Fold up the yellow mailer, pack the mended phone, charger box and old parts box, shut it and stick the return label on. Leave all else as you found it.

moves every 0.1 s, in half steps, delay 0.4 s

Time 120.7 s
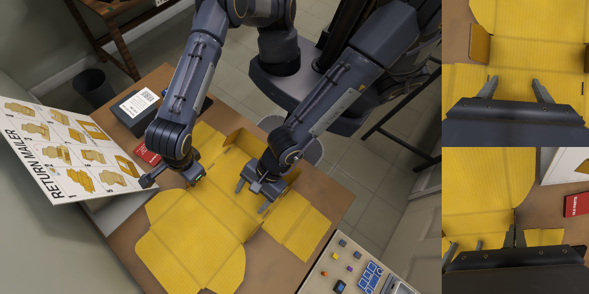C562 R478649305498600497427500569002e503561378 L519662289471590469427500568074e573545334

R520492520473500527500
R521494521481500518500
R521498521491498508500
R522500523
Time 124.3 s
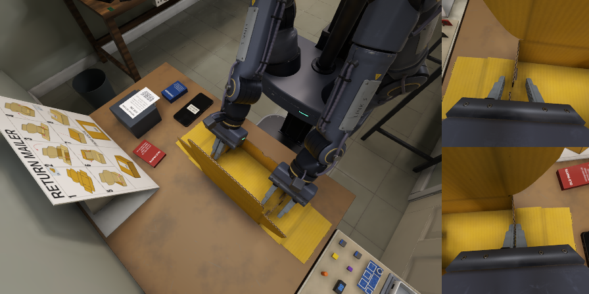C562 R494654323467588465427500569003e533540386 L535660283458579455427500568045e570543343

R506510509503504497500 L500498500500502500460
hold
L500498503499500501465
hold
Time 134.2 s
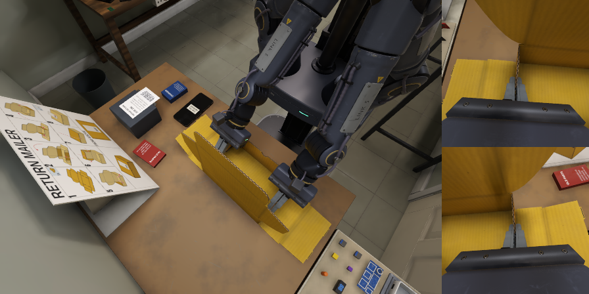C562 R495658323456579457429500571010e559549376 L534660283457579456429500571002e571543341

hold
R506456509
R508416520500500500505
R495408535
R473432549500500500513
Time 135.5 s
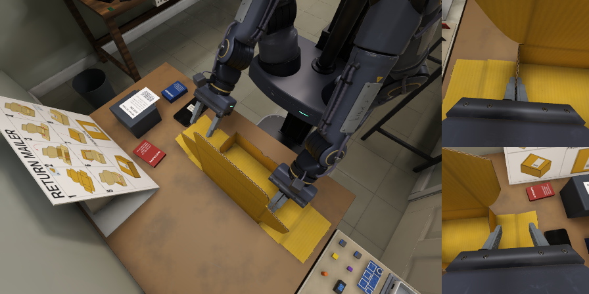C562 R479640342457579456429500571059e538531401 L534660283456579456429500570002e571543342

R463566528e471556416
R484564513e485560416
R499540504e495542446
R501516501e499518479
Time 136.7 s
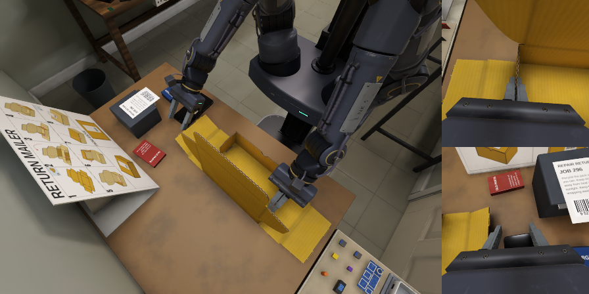C562 R461659357457579456429500571059e527546380 L534660283456578456429500570002e571543342

R520450483
R523446478
R526446475
R529450472
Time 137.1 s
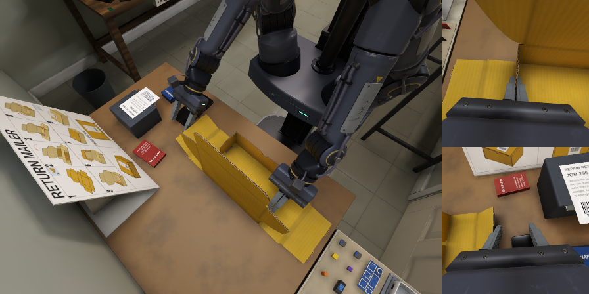C562 R464655354456579457429500571058e530541385 L534660283456578456429500570002e571543342

R528458475
R519474485499500501500
hold
hold
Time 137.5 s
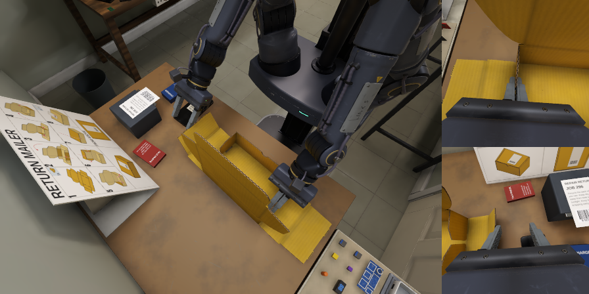C562 R469645349457579457429500571061e532533399 L534660283456578456429500570002e571543342

hold
R516498485500500500500
R531496472
R541492462
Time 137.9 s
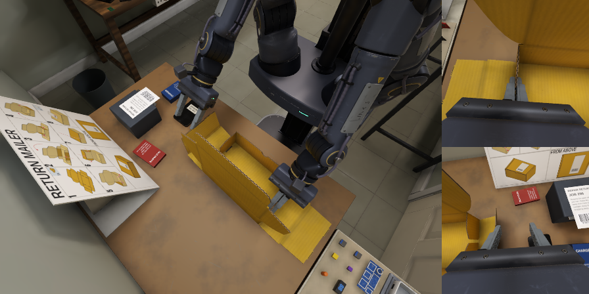C562 R472640346456579456429500571061e533531402 L534660283456578456429499570002e571543341

R541488462
R541486459
R546484455
R547484454
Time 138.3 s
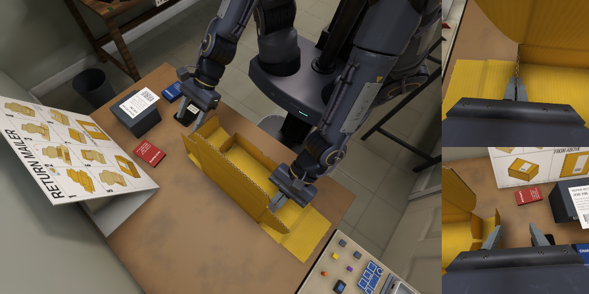C562 R475640342456579457429499571061e537532400 L534660283456578456429500570002e571543342

R548488455
R546496458
R540504464
R524506479
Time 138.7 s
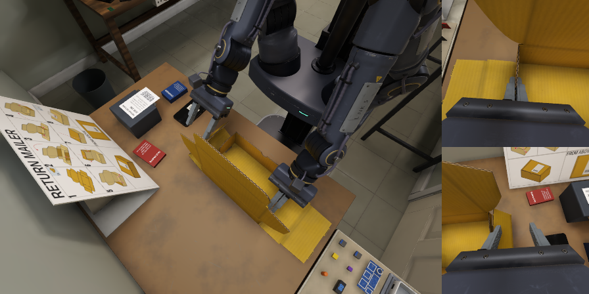C562 R484637333456579457429500571061e542532399 L534660283457578456429500570002e571543342

hold
hold
hold
R506518494500500500507
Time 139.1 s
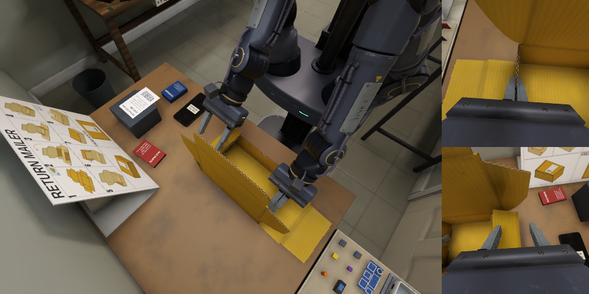C562 R492637325456579457429499571061e547533396 L534660283457578456429500570002e571543342

R513538487
R513552487
R510554493
R503556500
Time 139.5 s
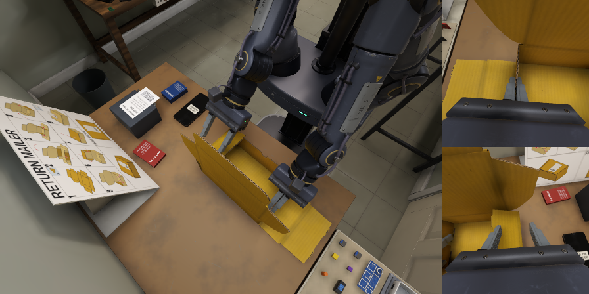C562 R493637325456579456429500571061e547534394 L534660283457578456429500570002e571544342

R500558503
R499558504
R493546510
R493530510e517530472
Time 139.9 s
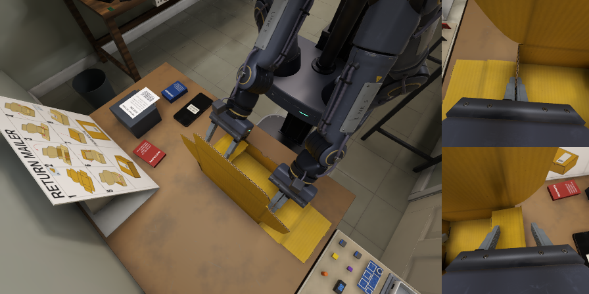C562 R495647323456578456429500571067e555541384 L534660283457578456429500570002e571544342

R496514507500500500460
R499506504500500500460
R500502503500500500460
R501502501
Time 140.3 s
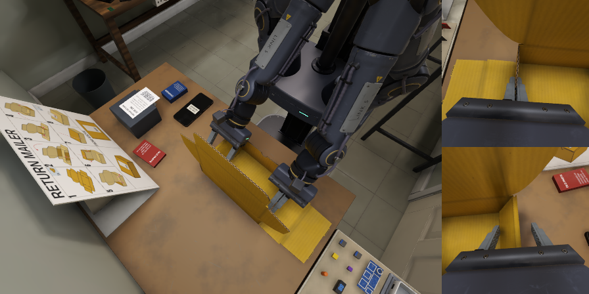C562 R494657323456579456429500571068e559549375 L534660283457578456429500570002e571543342

R501500501500500500460
R500498503500500500460
R499498504499500501469
R493498507
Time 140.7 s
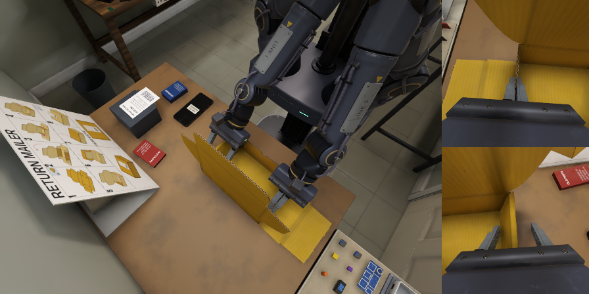C562 R494658323457579456429500571060e559550375 L534660283457579456429500570002e571543342

R497498503500500503493
R499498501499500501495
R499498501499500501495
R499498501499500501495
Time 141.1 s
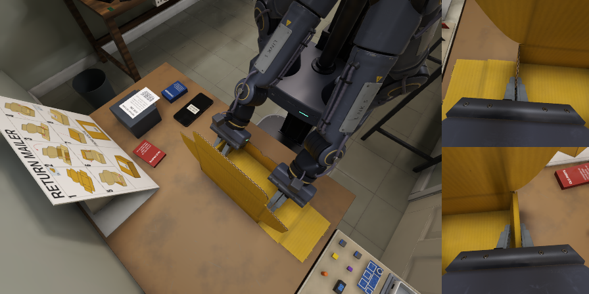C562 R494658324457579457429501571009e558549376 L534660283457579456429500570002e571543342

hold
hold
R499506501499500501508
R499512501
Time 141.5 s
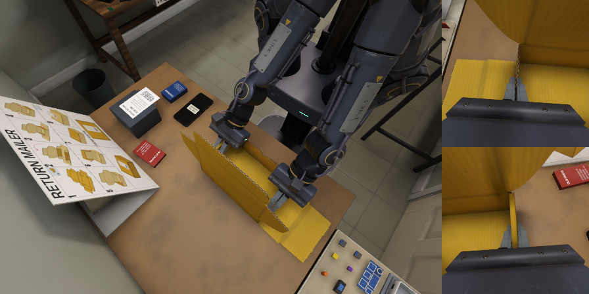C562 R494658324457579457429500571009e558549376 L534660283457579456429500570002e571543342

R499520501
R499526501
R499530501
R499536501
hold
R499532501499500501508
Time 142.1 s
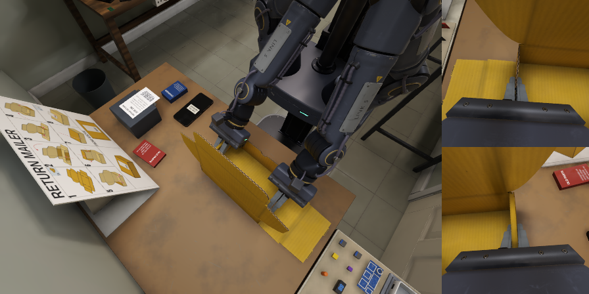C562 R494658323457579456429500571009e558549375 L534660283457579456429500570002e571544342

hold
hold
hold
hold
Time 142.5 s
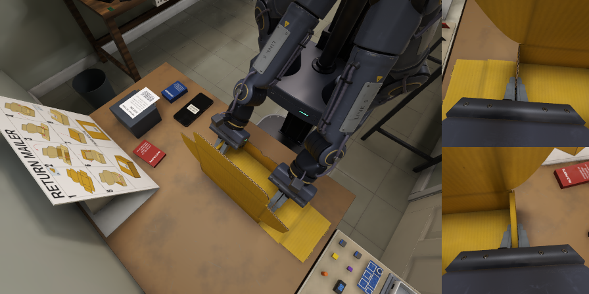C562 R494659324458580457429500570010e557549375 L534660283457579456429500570002e571544342

hold
R499516501496500504505 L501500501500502500505
R499506501 L501498501500502500528
R499504501
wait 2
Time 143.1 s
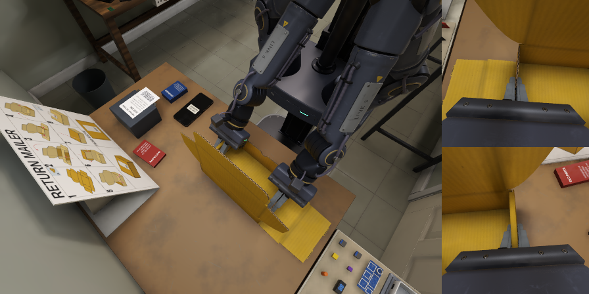C562 R494659324458580457429501570010e556549375 L534660283457579456429500570002e571543342

hold
hold
L500492503
L507458510
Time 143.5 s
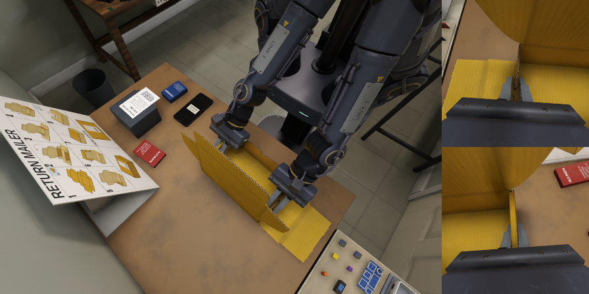C562 R494659324458580457429501570009e557549375 L534660283457579457429500571030e572543341

L514420514
L527402507500500500503
L537416492500498500509
L550448462
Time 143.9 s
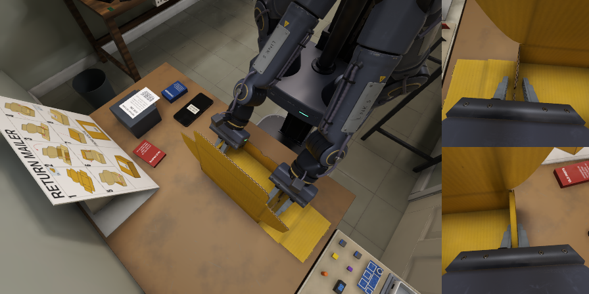C562 R494659324458580457429501570009e557549375 L534657284456579457430500571030e575541342

L561480437500500500508
L564500426
L560502430
L554500438500500500507
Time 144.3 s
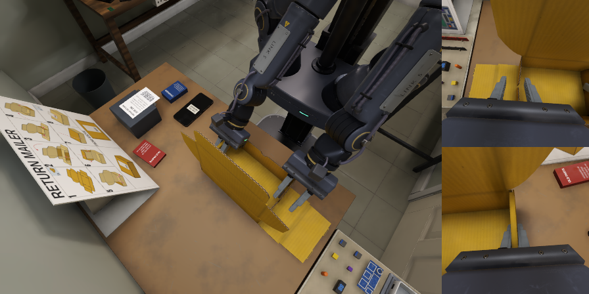C562 R494659324458580457429501570009e557549375 L541640282456579456429500571039e598531341

L556498440
L554498438500498500506e568524458
L557500435e560526464
R499506501497500503500 L559500431
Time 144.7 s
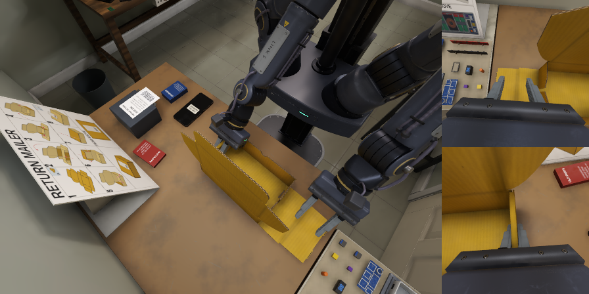C562 R494659324458580457429501570009e557549375 L554640267456579457430500571054e616534327

L549500449
L523498478
hold
hold
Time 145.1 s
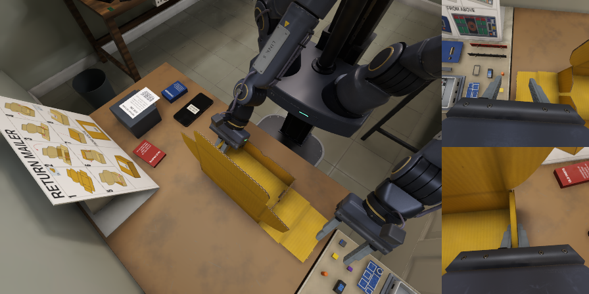C562 R494659324458580457429500570009e557549375 L565640253457579457429500570060e630539319

hold
hold
hold
L500500506
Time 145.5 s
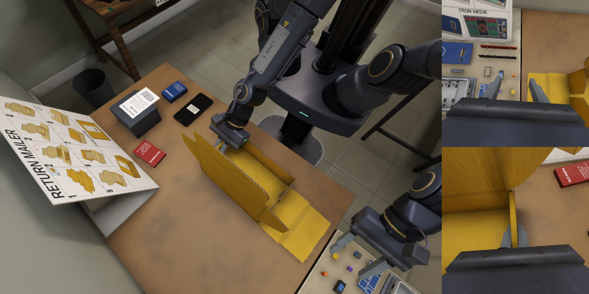C562 R494659324458580457429500571009e557549375 L568640250457579457429500570060e633541317

hold
L499498504
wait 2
R499504501492500497490 L500510503
R499502501486500491500 L499522504
